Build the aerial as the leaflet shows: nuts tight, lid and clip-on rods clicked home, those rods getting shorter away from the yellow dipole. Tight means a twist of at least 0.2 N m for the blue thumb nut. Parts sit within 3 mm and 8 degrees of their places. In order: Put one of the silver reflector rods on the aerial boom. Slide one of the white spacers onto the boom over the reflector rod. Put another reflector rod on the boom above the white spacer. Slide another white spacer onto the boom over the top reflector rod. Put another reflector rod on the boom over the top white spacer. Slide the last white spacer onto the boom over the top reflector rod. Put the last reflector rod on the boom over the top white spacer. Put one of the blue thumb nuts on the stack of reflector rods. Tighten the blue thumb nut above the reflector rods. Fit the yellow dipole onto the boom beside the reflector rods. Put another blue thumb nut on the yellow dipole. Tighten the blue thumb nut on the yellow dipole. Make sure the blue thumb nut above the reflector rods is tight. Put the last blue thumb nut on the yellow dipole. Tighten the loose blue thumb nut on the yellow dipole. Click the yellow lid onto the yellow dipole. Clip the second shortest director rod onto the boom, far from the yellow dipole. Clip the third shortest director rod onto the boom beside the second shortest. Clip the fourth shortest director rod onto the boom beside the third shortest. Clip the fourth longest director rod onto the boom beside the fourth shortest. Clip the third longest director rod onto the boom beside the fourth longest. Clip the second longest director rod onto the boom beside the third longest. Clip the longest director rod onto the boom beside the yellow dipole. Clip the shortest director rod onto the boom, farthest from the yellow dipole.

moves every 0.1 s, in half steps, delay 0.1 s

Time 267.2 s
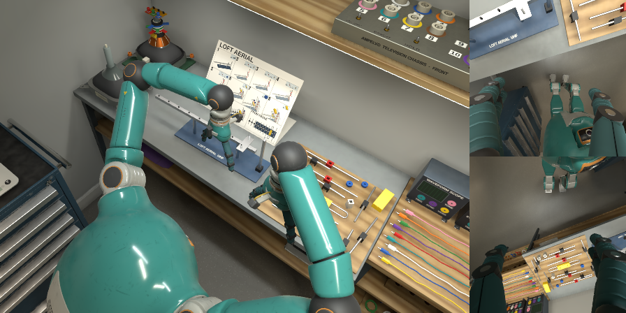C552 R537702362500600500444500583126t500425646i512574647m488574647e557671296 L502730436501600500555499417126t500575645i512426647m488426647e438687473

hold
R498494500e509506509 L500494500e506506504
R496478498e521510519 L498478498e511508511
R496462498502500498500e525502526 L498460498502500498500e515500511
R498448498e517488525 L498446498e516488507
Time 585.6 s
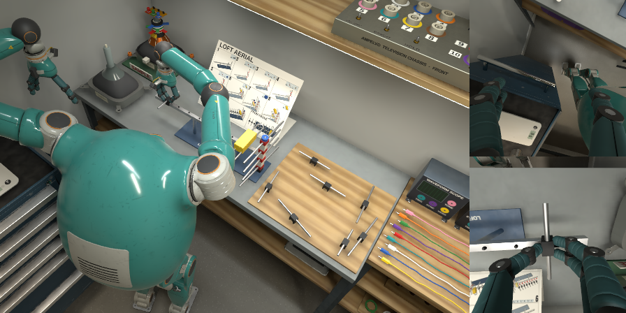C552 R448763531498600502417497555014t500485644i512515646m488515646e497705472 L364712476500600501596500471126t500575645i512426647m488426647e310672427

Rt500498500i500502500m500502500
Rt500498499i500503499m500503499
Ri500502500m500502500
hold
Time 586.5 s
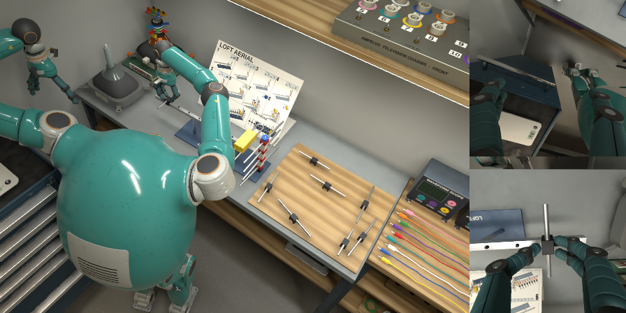C552 R448760531498600502417497555021t500481644i512519646m488519646e497704472 L364713476500600501596500471126t500575645i512426647m488426647e310672427

R500474500m500502500
R500484500t500498501i500502500
R500496500
hold
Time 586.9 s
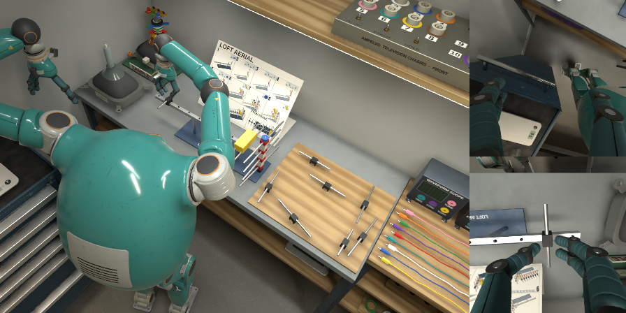C552 R448755531498600503417497555023t500480645i512519646m488520647e496701472 L364713476500600501596500471126t500575645i512426647m488426647e310672427

hold
R500500500
hold
R512498497500504500500
R533496488500510500500
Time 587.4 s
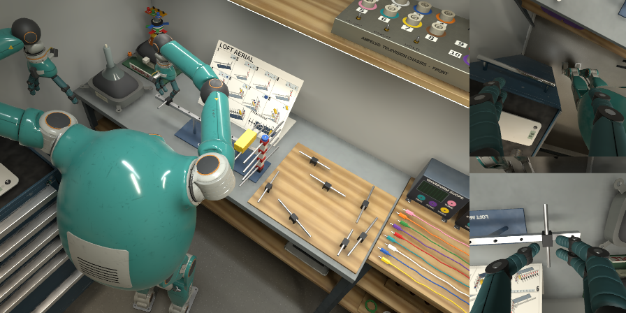C552 R448755531499600502417497555025t500479645i512520646m488520647e496701472 L364713476500600501596500471126t500575645i512426647m488426647e310672427

R559492480500518500500
R584486473500526502500e599494488
R596484468498530502500e609492481
R600484464498530500500e606494474
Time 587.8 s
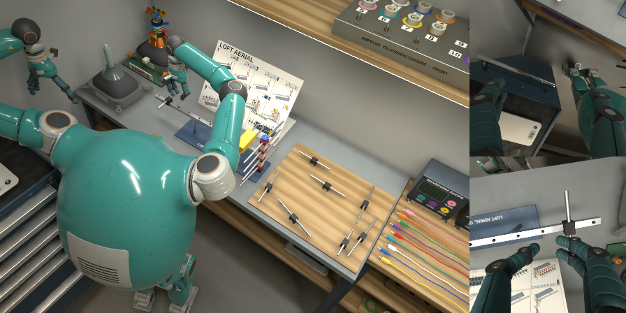C552 R462752526498600503426497568025t500479645i512520646m488520647e511701471 L364713476500600501596500471126t500575645i512426647m488426647e310672427

R600490462498530500500e598500468
R600480466500532500500e593492460
R600484466498532500500e585492457
R602488464496532500500
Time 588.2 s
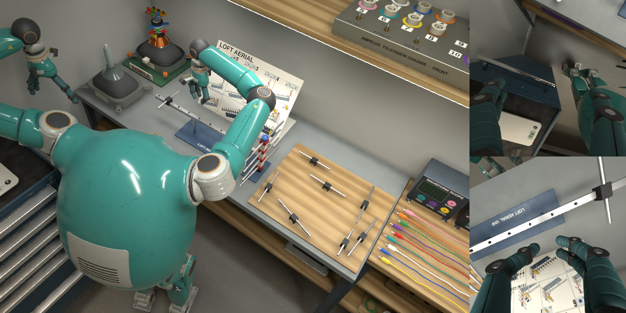C552 R484749518499600503444497583025t500479645i512520646m488520647e534699464 L364713476500600501596500471126t500575645i512426647m488426647e310672427

R600484464498530500500
R600484466498530500500
R600484466498530500500
R600484464498532500500
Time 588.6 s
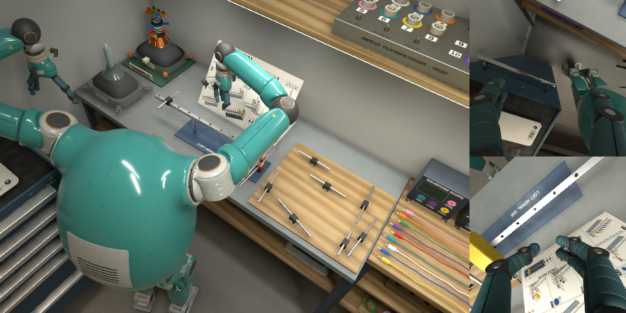C552 R506746510499600502465498594025t500479645i512520646m488520647e551698453 L364713476500600501596500471126t500575645i512426647m488426647e310672427

R600484464500532500500e558484435
R600486466500530500500e552482435
R598484466498530500500
R600484464498532500500
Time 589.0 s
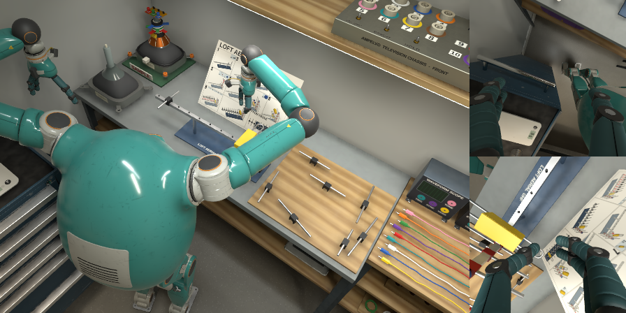C552 R528742502500600503488497599025t500479645i512520646m488520647e564695439 L364713476500600501596500471126t500575645i512426647m488426647e310672427

R600486464498530500500
R602488464498530500500
R602492466500532500500
R602496466500532500500
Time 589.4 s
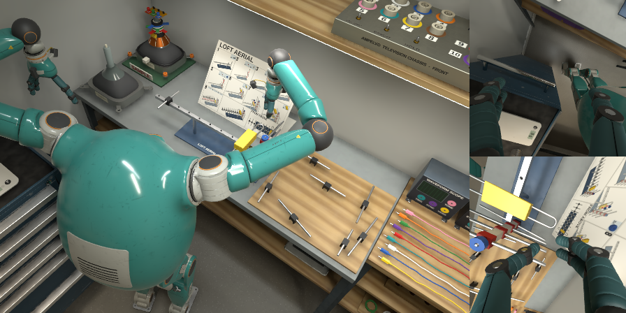C552 R550739494500600502511499599025t500479645i512520646m488520647e571693425 L364713476500600501596500471126t500575645i512426647m488426647e310672427

R594502466498528500500
R580504471498524500500e510488461
R568518476498522498500
R557540479500518498500
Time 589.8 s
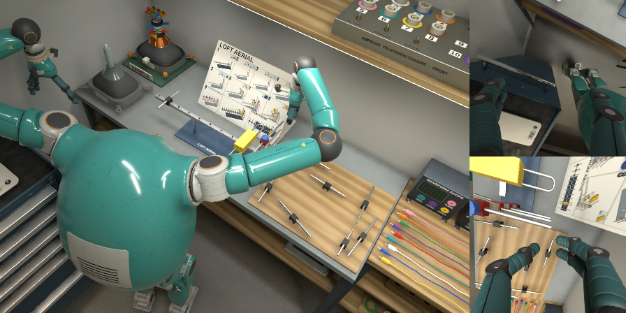C552 R569740487499600501532499595025t500479645i512520646m488520647e575691414 L364713476500600501596500471126t500575645i512426647m488426647e310672427

R555564481500516500500
R561576480500518500500
R563582478500520500500
R564584476500520498500
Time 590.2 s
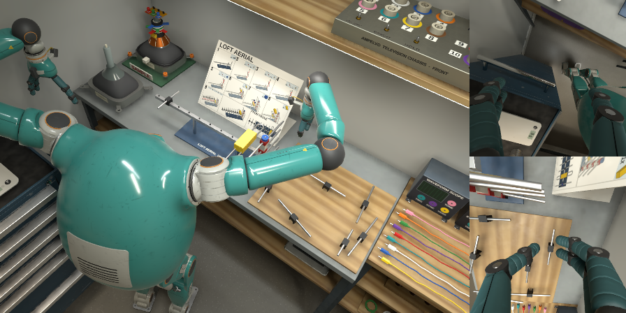C552 R582754483500600500544500590025t500479645i512520646m488520647e577694409 L364713476500600501596500471126t500575645i512426647m488426647e310672427

R561578478498518498500
R557574479498518500500
R547562485500514500500
R535546488500510498500
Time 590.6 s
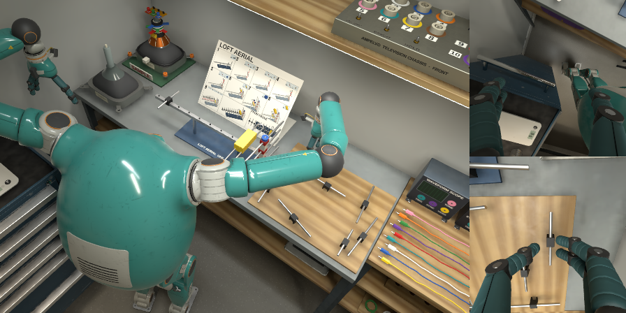C552 R595771478500600499556501583025t500479645i512520646m488520647e578701407 L364713476500600501596500471126t500575645i512426647m488426647e310672427

R520526493500506498500
R508512496
hold
hold
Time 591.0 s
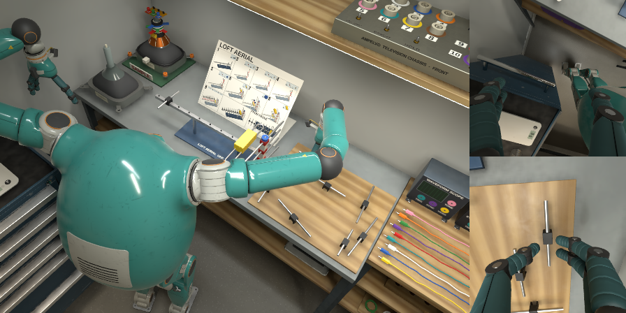C552 R599776477500600500559500581025t500479645i512520646m488520647e578703407 L364713476500600501596500471126t500575645i512426647m488426647e310672427

hold
R500514500
R500528500
R500534500
R500532500e498506502
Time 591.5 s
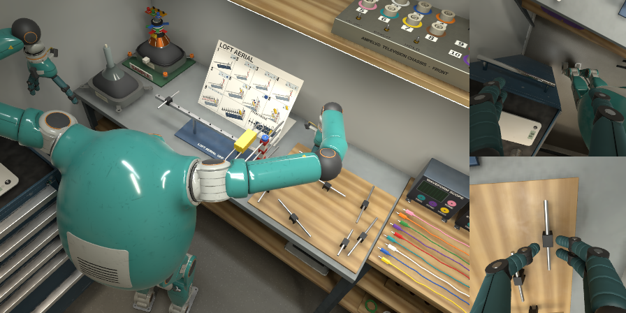C552 R599780477500600500559500581025t500479645i512520646m488520647e578705407 L364713476500600501596500471126t500575645i512426647m488426647e310672427

R500530500
R500524500
R500516498
hold
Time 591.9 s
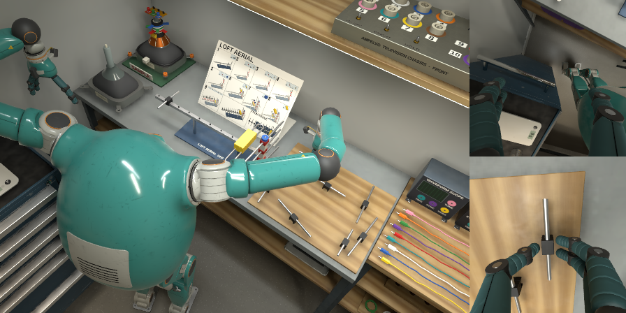C552 R599786477500600500559500581025t500479645i512520646m488520647e578707408 L364713476500600501596500471126t500575645i512426647m488426647e310672427

hold
Rt500504500i500497500m500496500
Rt500505500i500496500m500495500
Rt500505500
Rt500505500i500496500m500495500
Rt500501500i500501500m500499500
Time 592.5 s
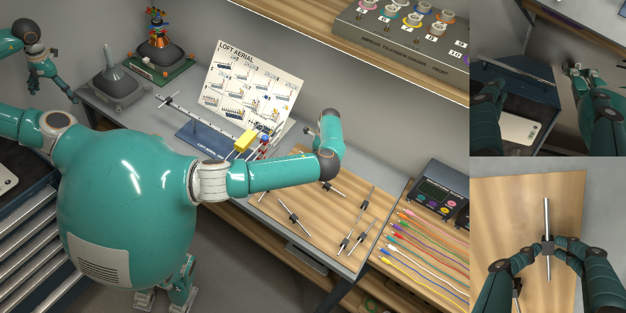C552 R599786477500600500559500581018t500482646i512518646m488517647e578707408 L364713476500600501596500471126t500575645i512426647m488426647e310672427

Rt500505498i500497499m500496499
Rt500510496i500493498m500492497
Rt500513494i500490497m500490496
R500498500m500490496
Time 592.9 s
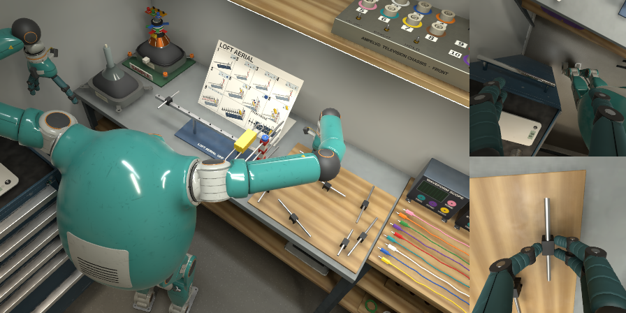C552 R599786477500600500559500581016t500484645i512517646m488516647e578707408 L364713476500600501596500471126t500575645i512426647m488426647e310672427

R500488500t500513495i500490497m500489496
R500476502
R500466502
R498462500t500512495
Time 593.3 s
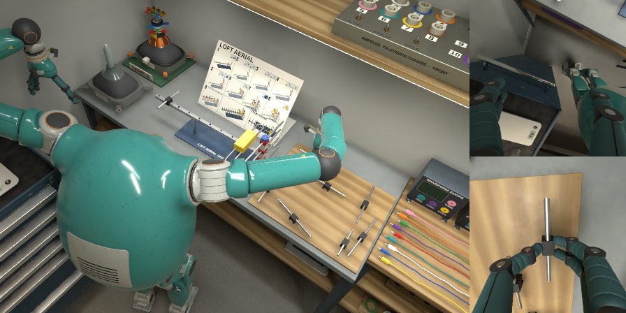C552 R599782477501600500559500581015t500484645i512517646m488516647e578706408 L364713476500600501596500471126t500575645i512426647m488426647e310672427

R500464500
R500472500
R500484500
hold
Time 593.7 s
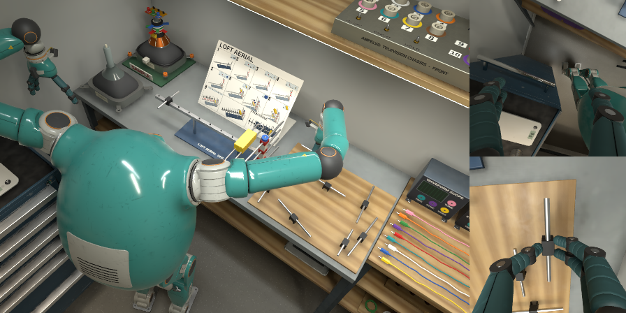C552 R599775477501600500559500581015t500484645i512517646m488516647e578703407 L364713476500600501596500471126t500575645i512426647m488426647e310672427

hold
hold
R492478504500498500500
R482452507500494500500
R471424510500490500500
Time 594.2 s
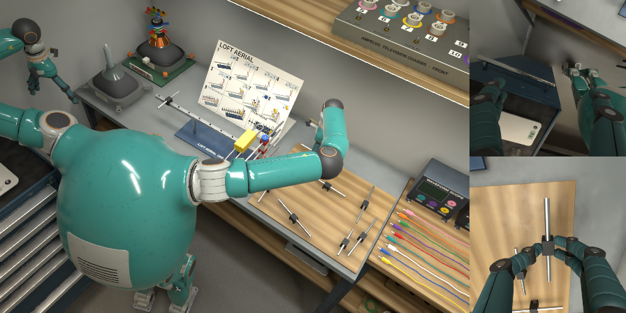C552 R598774477500600500559500581015t500484645i512517646m488516647e578702407 L364713476500600501596500471126t500575645i512426647m488426647e310672427

R463406514500488502500
R459398516500488502500
R457400515500486500500
R451410517500484500500e493466514
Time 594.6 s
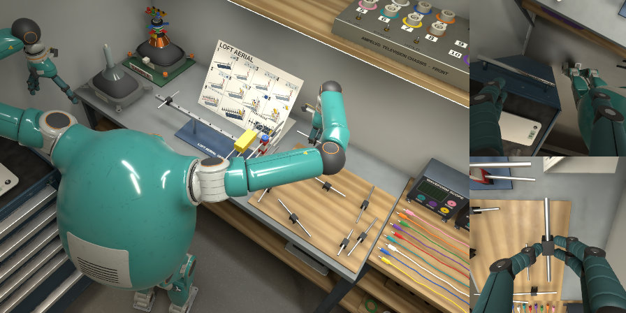C552 R591755480500600500552500585015t500484645i512517646m488516647e578696406 L364713476500600501596500471126t500575645i512426647m488426647e310672427

R441424520500482502500
R424446527500476502500
R410466533500470500500
R400480536500466500500
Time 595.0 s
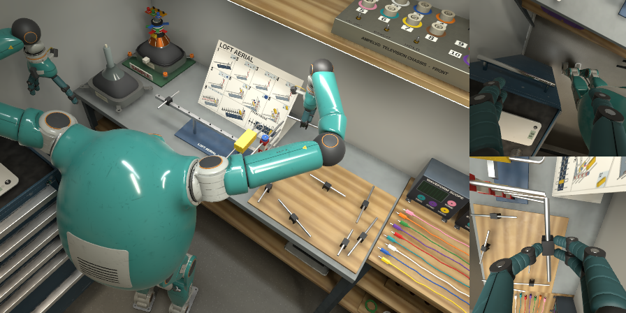C552 R578738484500600500539500592015t500484645i512517646m488516647e576690410 L364713476500600501596500471126t500575645i512426647m488426647e310672427

R396488538500464502500
R394498538500464502500
R396504538502466502500e479504555
R396510538500466500500e475506557
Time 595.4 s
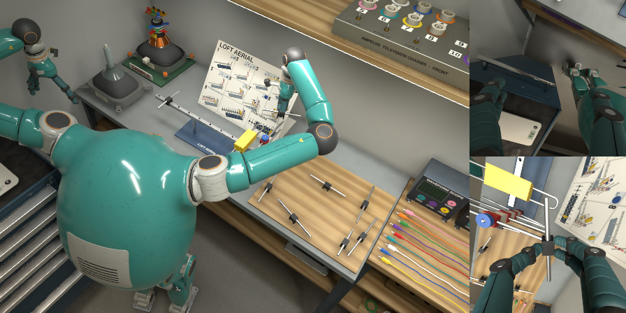C552 R555735492500600500514500599015t500484645i512517646m488516647e573691421 L364713476500600501596500471126t500575645i512426647m488426647e310672427

R396512538500466500500e468508564
R396514538502466502500
R396516536502466502500
R396518536502464502500
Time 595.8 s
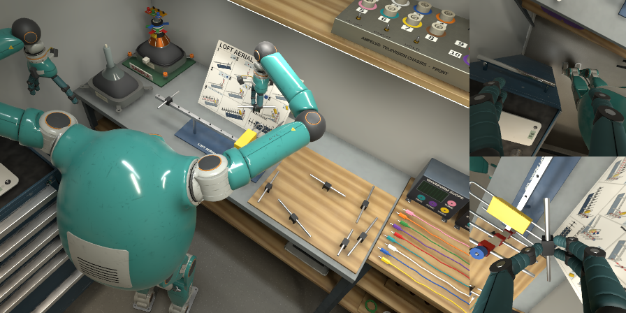C552 R533738501499600501488499599015t500484645i512517646m488516647e566693434 L364713476500600501596500471126t500575645i512426647m488426647e310672427

R398518536502466500500
R396520536500466500500
R396518536500466500500e436506562
R396518538502466502500
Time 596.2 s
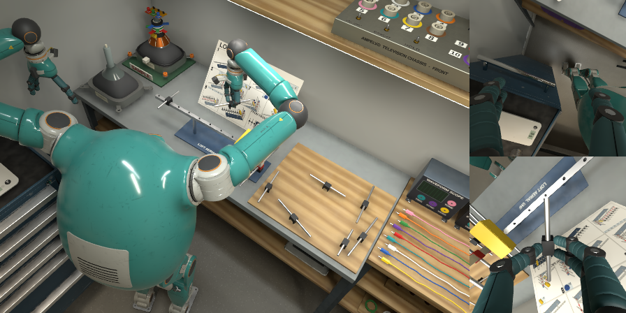C552 R510742508499600501462499593015t500484645i512517646m488516647e555696449 L364713476500600501596500471126t500575645i512426647m488426647e310672427

R398518536502466502500
R398518536502466500500
R396516536502466500500
R396516536502466500500
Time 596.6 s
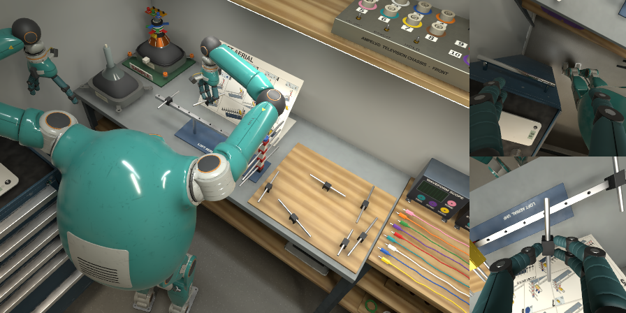C552 R488746517498600501440498580015t500484645i512517646m488516647e538698462 L364713476500600501596500471126t500575645i512426647m488426647e310672427

R400518536502466500500
R406516532502468502500e408498529
R418516529502474502500
R441512520502480500500
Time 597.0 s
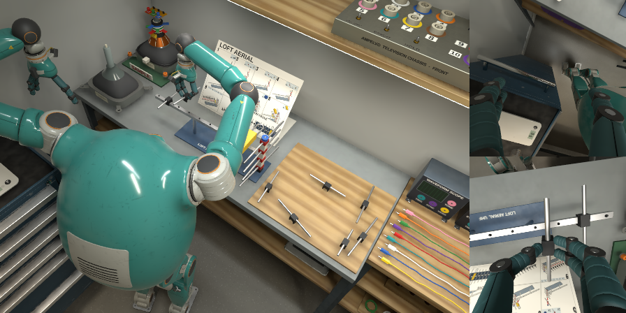C552 R466749524498600501422498562015t500484645i512517646m488516647e518699470 L364713476500600501596500471126t500575645i512426647m488426647e310672427

R463514512502488500500
R484506507502494500500t500511496i500489496
hold
hold
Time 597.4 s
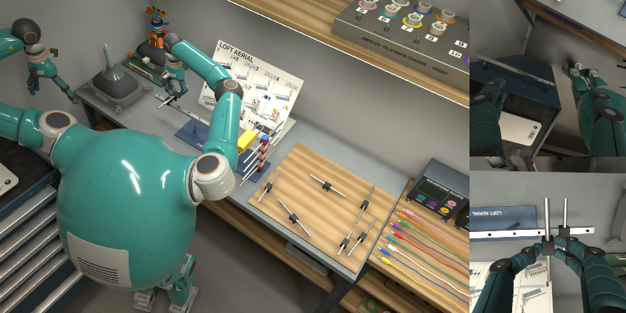C552 R456752528498600501416497554015t500484645i512517646m488516647e508700472 L364713476500600501596500471126t500575645i512426647m488426647e310672427

hold
R505512490
R511526481
R513532479502502498500
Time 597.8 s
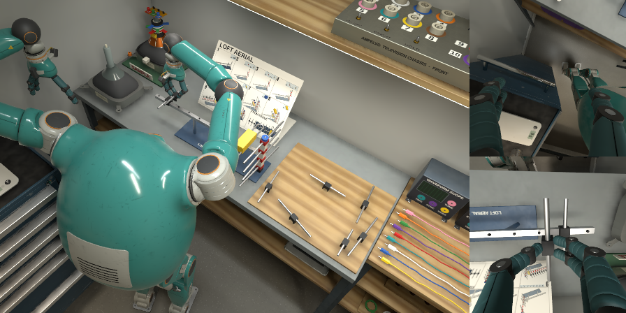C552 R457753527498600501415497553015t500484645i512516646m488516647e509700471 L364713476500600501596500471126t500575645i512426647m488426647e310672427

R511532483
R507526490500500500500
R502522496
R498518500
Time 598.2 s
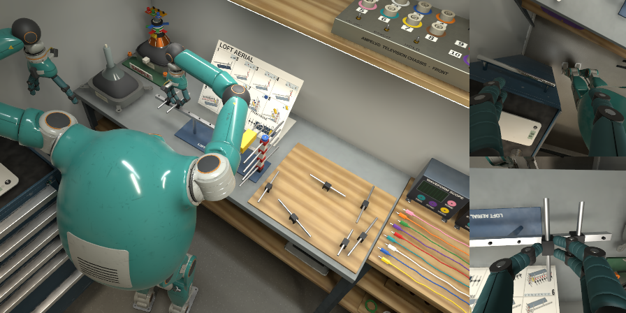C552 R459759523498600502416497554015t500484645i512516646m488516647e514705470 L364713476500600501596500471126t500575645i512426647m488426647e310672427

R498518500
hold
hold
hold
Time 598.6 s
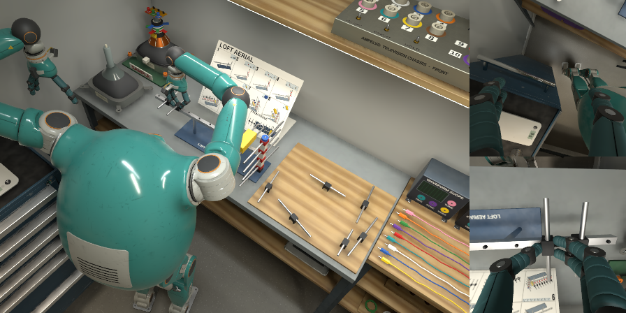C552 R459762523498600502416497554015t500484645i512516646m488516646e514706470 L364713476500600501596500471126t500575645i512426647m488426647e310672427

Rt500521490i500483493m500483493
R500506500t500531482i500475488m500474488
R500512500t500533480i500473486m500473486
R500518500m500472486
R500526500t500532481
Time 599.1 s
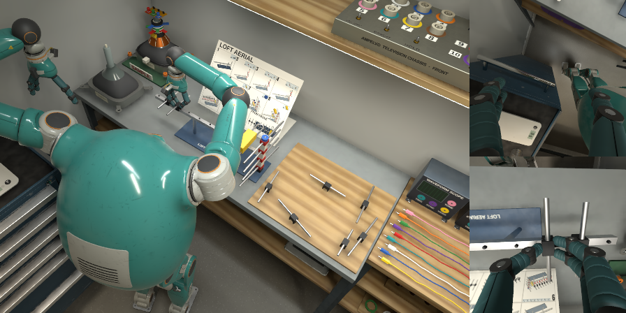C552 R459762523498600502416497554013t500485645i512516646m488515646e514706470 L364713476500600501596500471126t500575645i512426647m488426647e310672427

R500530500
Rt500533480i500475488m500473487
hold
R500518500
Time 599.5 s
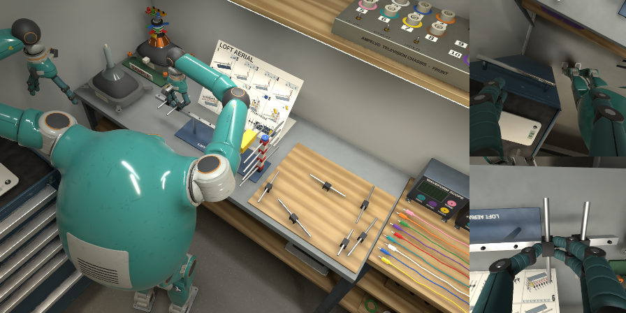C552 R459763523498600503416496554013t500485644i512515645m488515646e514707470 L364713476500600501596500471126t500575645i512426647m488426647e310672427

R500506500
R500498500
R500490500
hold
